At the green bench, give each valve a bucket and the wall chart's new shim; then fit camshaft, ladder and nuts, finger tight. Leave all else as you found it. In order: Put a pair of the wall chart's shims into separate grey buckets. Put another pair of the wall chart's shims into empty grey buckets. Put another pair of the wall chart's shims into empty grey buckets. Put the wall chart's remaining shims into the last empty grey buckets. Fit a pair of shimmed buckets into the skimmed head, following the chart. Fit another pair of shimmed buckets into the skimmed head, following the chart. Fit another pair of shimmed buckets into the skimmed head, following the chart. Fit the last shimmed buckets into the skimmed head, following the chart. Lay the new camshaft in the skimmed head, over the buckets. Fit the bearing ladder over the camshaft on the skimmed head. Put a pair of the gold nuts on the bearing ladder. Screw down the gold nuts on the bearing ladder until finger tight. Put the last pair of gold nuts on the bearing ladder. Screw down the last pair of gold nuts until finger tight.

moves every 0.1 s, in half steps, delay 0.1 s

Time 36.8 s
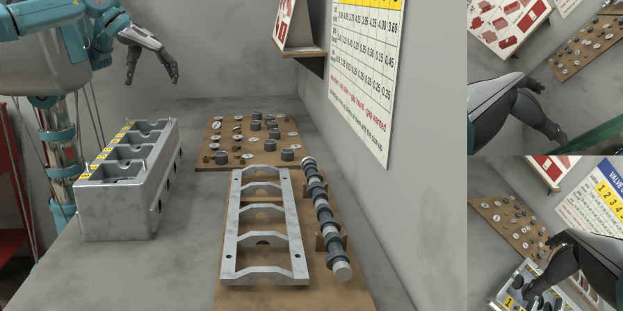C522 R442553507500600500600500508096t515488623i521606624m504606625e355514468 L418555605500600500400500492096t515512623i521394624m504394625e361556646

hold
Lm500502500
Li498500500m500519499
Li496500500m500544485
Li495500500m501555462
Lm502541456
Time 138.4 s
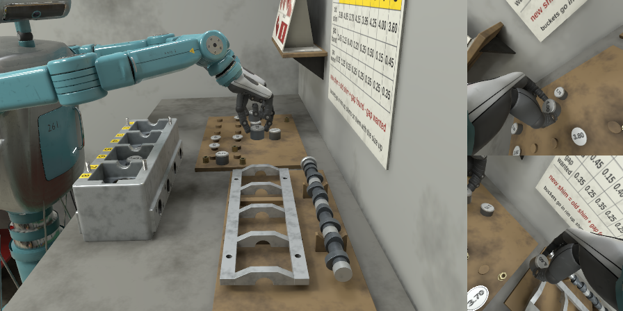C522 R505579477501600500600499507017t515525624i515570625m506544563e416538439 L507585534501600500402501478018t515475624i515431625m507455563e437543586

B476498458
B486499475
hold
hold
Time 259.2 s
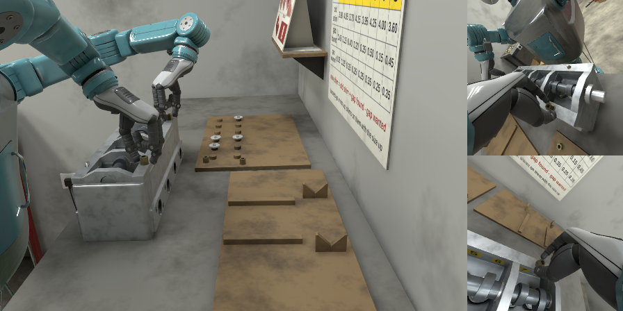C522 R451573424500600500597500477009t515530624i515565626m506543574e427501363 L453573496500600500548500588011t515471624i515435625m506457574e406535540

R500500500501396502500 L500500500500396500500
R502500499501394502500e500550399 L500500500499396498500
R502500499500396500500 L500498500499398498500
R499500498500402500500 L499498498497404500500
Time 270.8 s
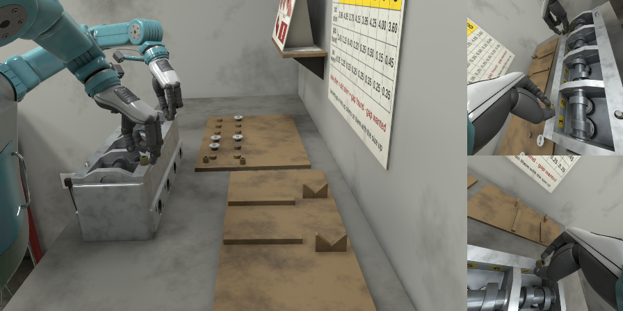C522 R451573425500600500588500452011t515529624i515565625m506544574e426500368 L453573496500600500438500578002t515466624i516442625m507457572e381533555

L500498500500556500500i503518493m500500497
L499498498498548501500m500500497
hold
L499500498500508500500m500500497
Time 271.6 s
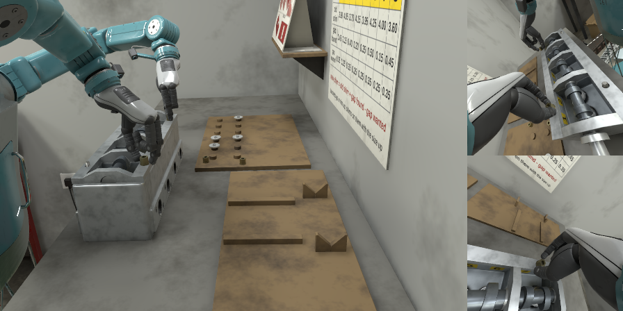C522 R451573425500600500588500452011t515529624i515565625m506544574e426500368 L453573496500600500473500596002t517465624i516442625m507456565e387534553

L499500498500556500500t498483494i503518493m500499498
L499498498500534500500
Lt496483494
hold
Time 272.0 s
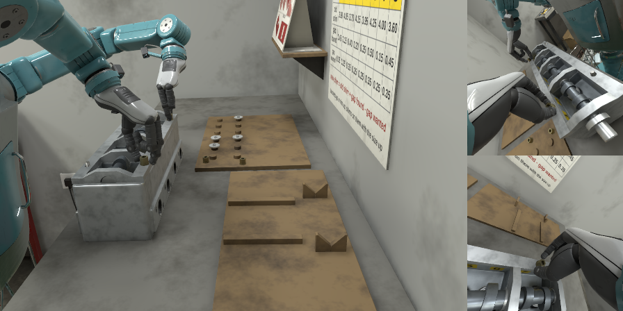C522 R452573425500600500588500452011t515529624i515565625m506544574e426500368 L453573496500600499502501600002t519465624i516442625m507455563e393534549

hold
Rt500498500i499502500 Lt497491497i502511496
Lt500499500i500501500
Ri500501500 Lt500501500i500499500
Lt500501500i500499500
Lt500501500i500498500
Lt500502500i500498500
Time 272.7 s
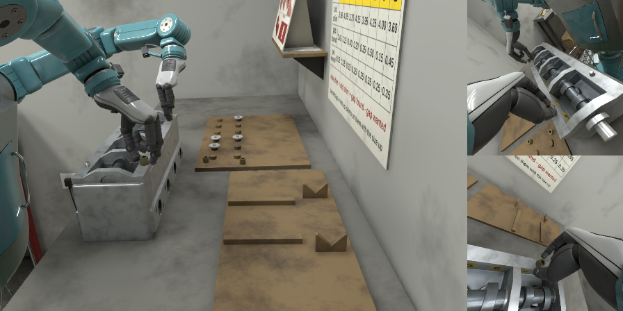C522 R451573425500600500588500452013t515527624i515566625m506544574e426500368 L453573496500600500503500600006t519468625i516439626m507455563e393534549

Lt498507499i499493499m500500502
Lt497506500i499494500m500501507
Lt497503500m500500506
Li500499500m500500503
R500496500 L500496500m500502504
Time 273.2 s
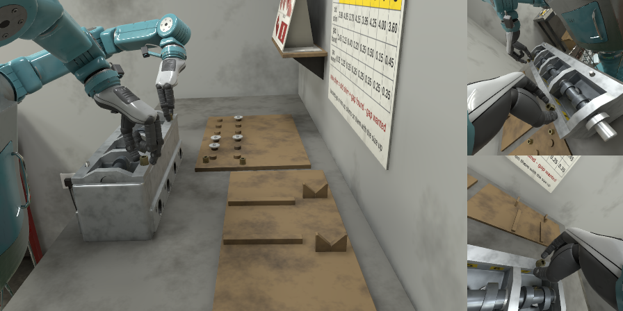C522 R451573425500600500588500452013t515527624i515566625m506544574e426500368 L453573496500600500503500600015t516473624i515433626m507456568e393534549

R500488500 L500490500m499502504
R500476500500492500500 L500478500500492500500
R500462500500478500500 L500462500500478500500m500500502
R500462500500456500500 L500462500502452499500m500499502
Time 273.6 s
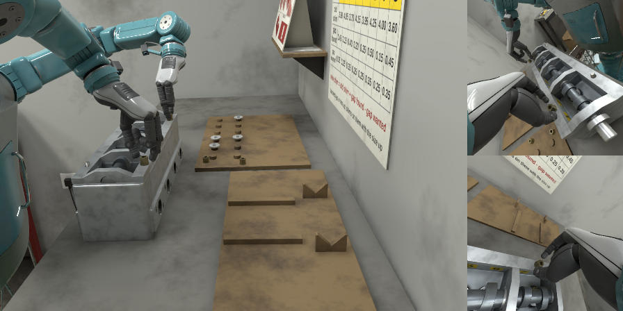C522 R451570425500600500589500454013t515527624i515566625m506544574e425499367 L453571496500600500500500600013t516473624i515433625m506458572e393533549

R499480498501430502500 L500478500502420499500e443484526
R500496497500414500500e505524411 L500494500500398500500e434486528
R502500499500412500500 L500500500498394501500m500499501
R500500500500424500500 L499500498497398500500
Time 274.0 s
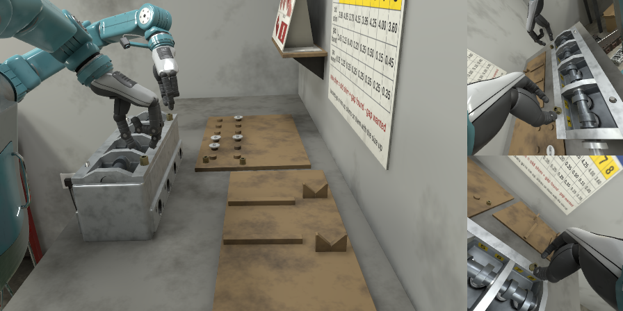C522 R451566424500600500600500499013t515527624i515566625m506544574e425501353 L453566496500600501450499586013t516473624i515433625m506457573e383530554

R500500500500456500500 L499500498499398498500
L502498499499404498500e495468491
L503498500499438498500
hold
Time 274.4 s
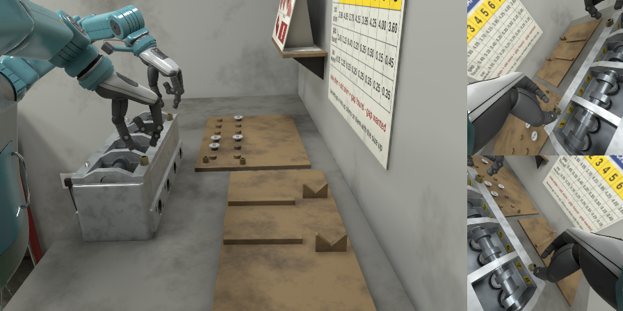C522 R451565424500600500594500534013t515527624i515566625m506544574e426506343 L453566496500600501405500531014t516473624i515433625m506457574e378526554

hold
hold
R511494501 L500494500
R523490502 L500488500
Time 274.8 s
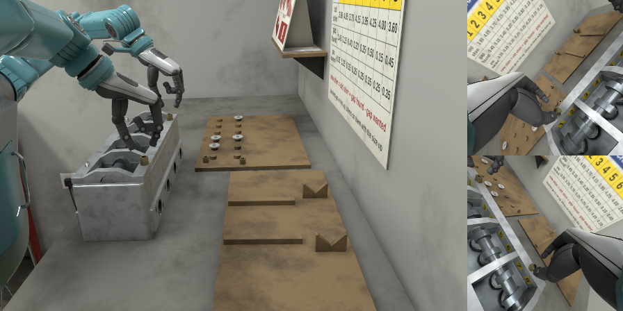C522 R451565425500600500594500533013t515527624i515566625m506544574e426506343 L453566496500600500402500521014t516473624i515433625m506457574e378524554

R535484504e501498504 L500482500
R541480504e501498507 L498480501
R534482505 L498482501
R524488503 L500488500
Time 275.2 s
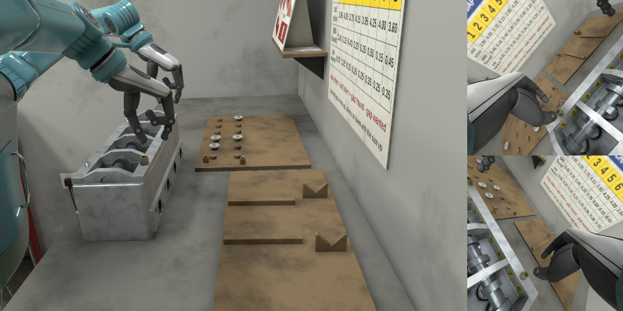C522 R458562425500600500594500533013t515527624i515566625m506544574e426506344 L453562496500600500402500521014t516473624i515433625m506457574e378523553

R514494501
R504498499 L500498500
hold
hold
B500504502
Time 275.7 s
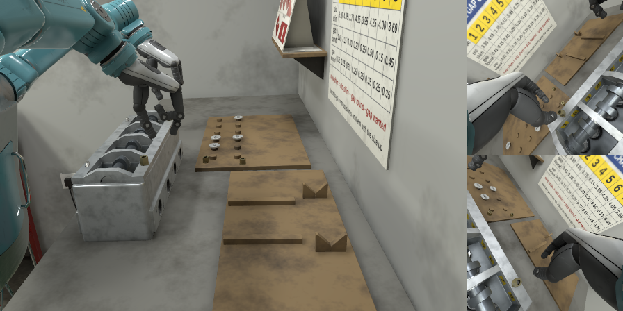C522 R461561426500600500594500533013t515527624i515566625m506544574e427507345 L453560496500600500402500521014t516473624i515433625m506457574e378523553

B499516508
B497531516
B495544523
B495551527
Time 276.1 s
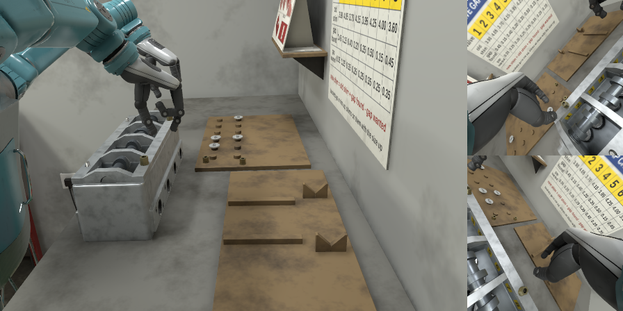C522 R460561435500600500593500536013t515527624i515566625m506544574e427507353 L450560505500600501402500518014t516473624i515433625m506457574e374523561

B495551527
B496545524
B497534518
B498518510
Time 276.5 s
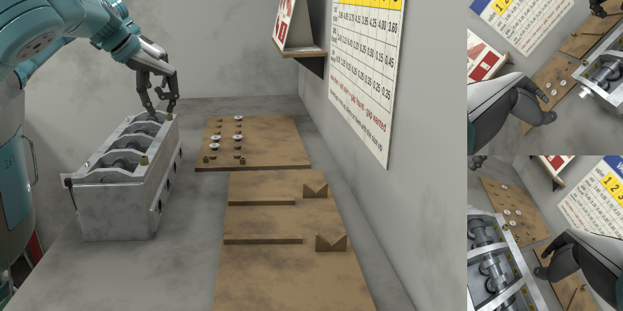C522 R453561468500600500590500543013t515527624i515566625m506544574e428507383 L438561537500600500401500510014t516473624i515433625m506457574e357523585

hold
hold
hold
hold
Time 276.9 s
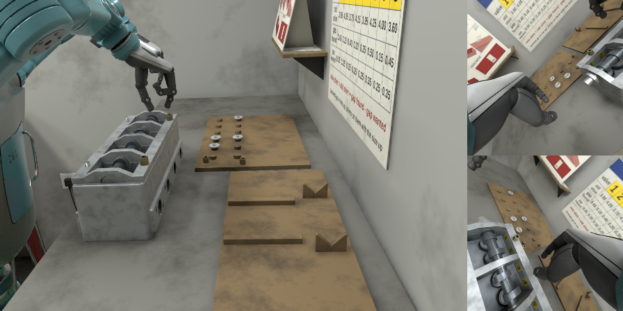C522 R452561473500600500590500545013t515527624i515566625m506544574e427507389 L435560542500600500400500509014t516473624i515433625m506457574e353523590

hold
hold
hold
L500500500
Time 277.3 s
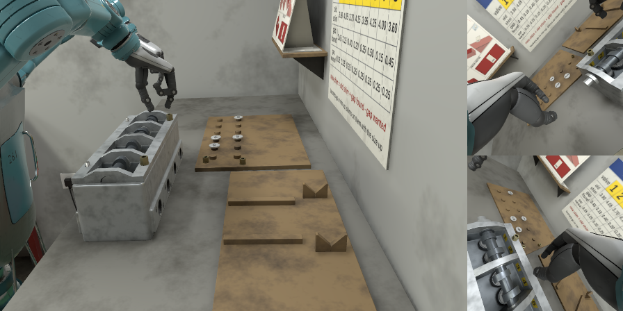C522 R452560473500600500589500545013t515527624i515566625m506544574e427507389 L435561542500600500400500509014t516473624i515433625m506457574e353523590

hold
hold
L508506491500506500500
L516514481500514500500
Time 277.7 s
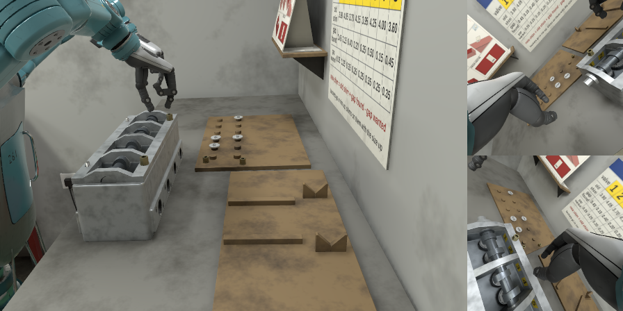C522 R452561473500600500589500545013t515527624i515566625m506544574e427507389 L435561542500600500400500509014t516473624i515433625m506457574e353523590

L528524468500524500500
L537530457500530500500
L543536452500534500500
L543538449500538500500
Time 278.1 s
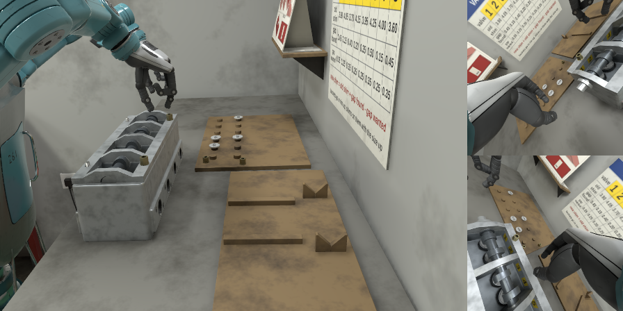C522 R452561473500600500589500545013t515527624i515566625m506544574e427507389 L441566535500600500404500527014t516473624i515433625m506457574e360523588

L545538448499538498500
L545538448499538498500e559508473
L545538448500538500500
L543538449500538500500
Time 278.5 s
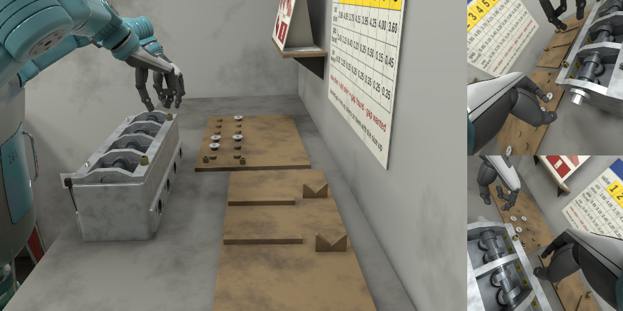C522 R452561474500600500589500545013t515527624i515566625m506544574e427507389 L451574524500600500415500553014t516473624i515433625m506457574e373525583

L545538451499538498500
L546538449499538498500
L545538448500538500500
L545538448500536500500
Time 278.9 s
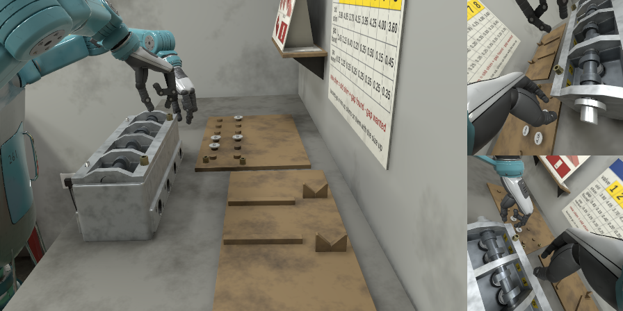C522 R452560474500600500589500545013t515527624i515566625m506544574e427507389 L461582513500600500434500575014t516473624i515433625m506457574e387531575

L546538449500536500500
L545538451502538499500
L542536451500536497500e550532430
L539532456499532498500
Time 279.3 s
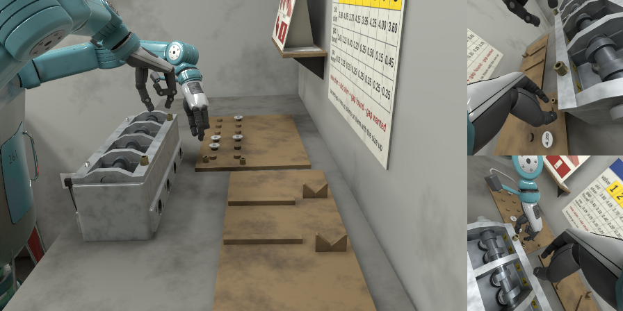C522 R452561474500600500589500545013t515527624i515566625m506544574e427507389 L470591502499600500457499590014t516473624i515433625m506457574e400540563

L529524467500524500500
L519518479502516499500
L511508491500508497500
hold
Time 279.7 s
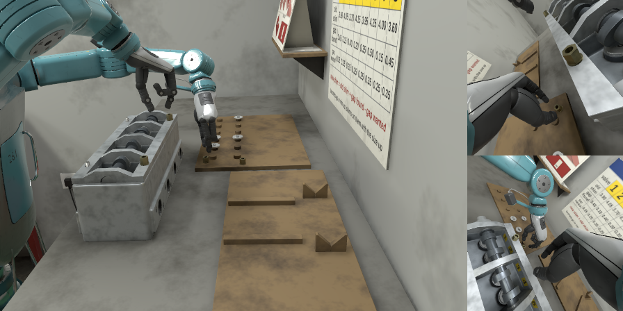C522 R452561473500600500589500545013t515527624i515566625m506544574e427507389 L476595495500600500472500596014t516473624i515433625m506457574e407546550

L500498503500500500500
hold
L500500500
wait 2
L496512495500502500500
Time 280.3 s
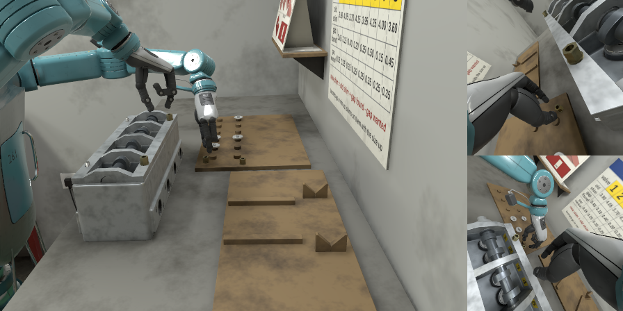C522 R452561473500600500589500545013t515527624i515566625m506544574e427507389 L476595495500600500472500596014t516473624i515433625m506457574e408546549

L493522492500504500500
L492526494500504500500
L496524495t499497500i500503500
L499522498500502500500t499495500i500505500
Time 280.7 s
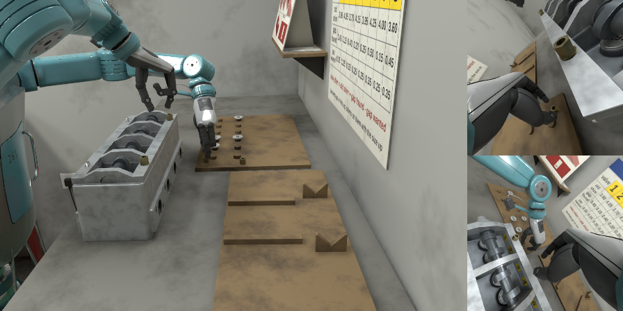C522 R452561473500600500589500545013t515527624i515566625m506544574e427507389 L475599494500600500474500597014t516473624i515433625m506457574e408548549

L499520498t500495500i500505500
Lt500495500i500506500
L500504500t500496500i500506500
Lt500496500i501506500
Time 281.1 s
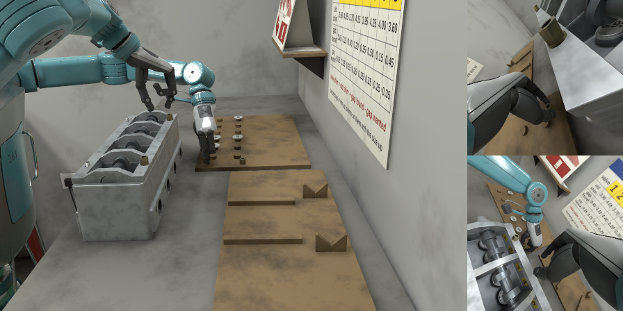C522 R452561473500600500589500545013t515527624i515566625m506544574e427507389 L474603494500600500475500597006t515468624i515438626m506457574e408550549

Lt500498499i500503499
Lt501494498i501506498m500500498
Lt501490496i502509496m500500497
R503502500 Lm500500497
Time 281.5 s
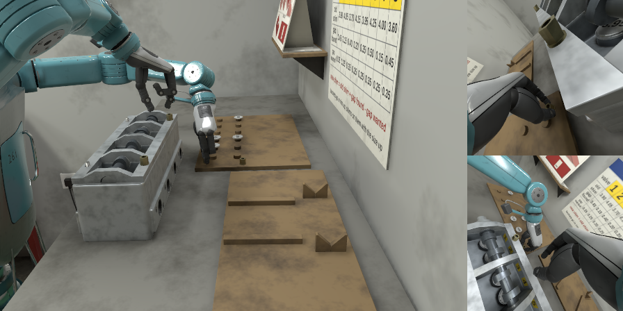C522 R452561473500600500589500545013t515527624i515566625m506544574e427507389 L475603494500600500475500597003t515467624i516441626m506456574e408551549

R514510504500498500500 L498498504t501489497i502510497m500500497
R528520508500496500500 L498496507i501510497m500500497
R547534515500494500500 L498492513m500500497
R564548519500492500500 L497490515t501490497m500500497
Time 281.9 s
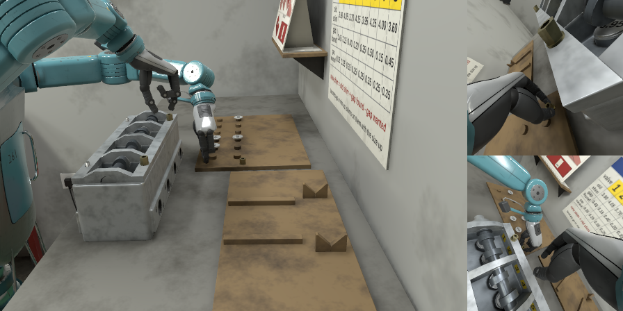C522 R455563474500600500589500546013t515527624i515566625m506544574e429508389 L474603495500600500475500597002t515465624i516441626m506456570e408550549

R576556521500490500500 L496490520
R581560523500488500500e528546526 L494490521m500500497
R582560524502488499500e526546533 L494488524
R582560524502488499500e526552533 L494488521m500500497
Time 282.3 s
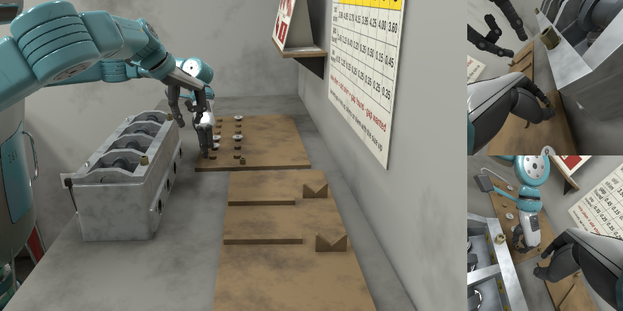C522 R470574479499600499585501552013t515527624i515566625m506544574e435518394 L473601499500600500475500597002t515465624i516441625m507456567e406549553

R583560523502490499500e523552539 L496490520
R582558524502490499500 L497492515e495488510
R578556523500488497500 L496494511m500499498e495490507
R570550519500490497500 L498494507
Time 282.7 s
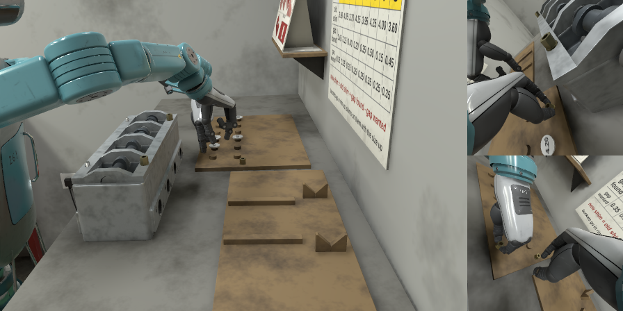C522 R487587484499600500581501559013t515527624i515566625m506544574e439529403 L472599503500600500475500597002t515465624i516441625m507456564e405548556

R551538514502494499500
R533524511502496499500
R515510505
R505502503
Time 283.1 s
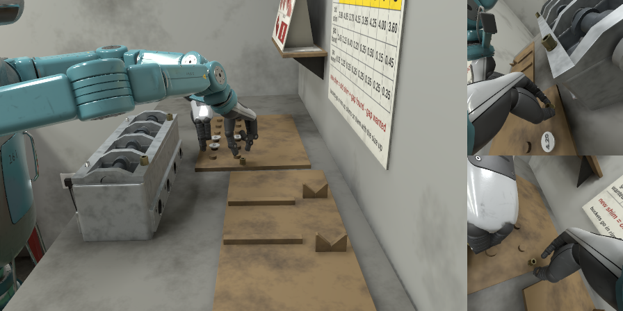C522 R499595487500600500577500563013t515527624i515566625m506544574e441538411 L472598504500600500475500597003t515465624i516441625m507455562e404547556

hold
R500500500
hold
hold
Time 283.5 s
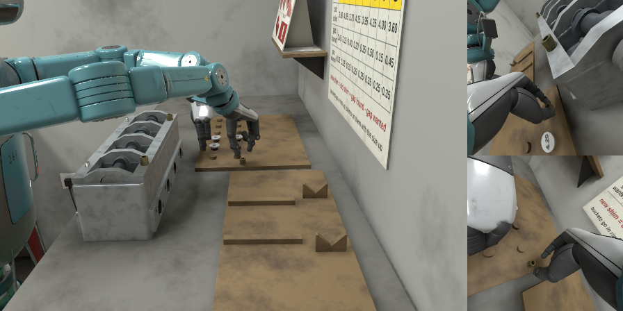C522 R499596487500600500577500563013t515527624i515566625m506544574e441539411 L472598504500600500475500597003t515465624i516441625m507455562e404547556

hold
hold
hold
R502498499
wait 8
R498512507
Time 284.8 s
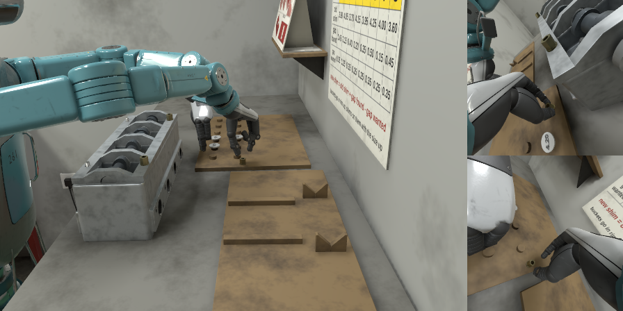C522 R500595487500600500577500563013t515527624i515566625m506544574e441538411 L472598504500600500475500597003t515465624i516441625m507455562e404548556

R496522511
R496528511
R497526508t501504500i500498500
R495524504t500506500i500496500
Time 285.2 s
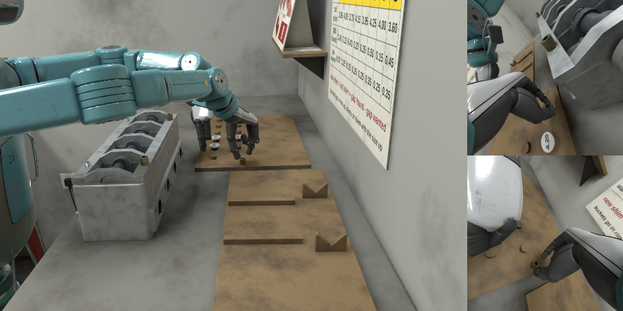C522 R499599489500600500577500563013t515527624i515566625m506544574e441540413 L472598504500600500475500597003t515465624i516441625m507455562e404548556

R498518501i500496500
R500510500t500505500i500495500
R500504500t500504500i500495500
Rt500504500i500495500
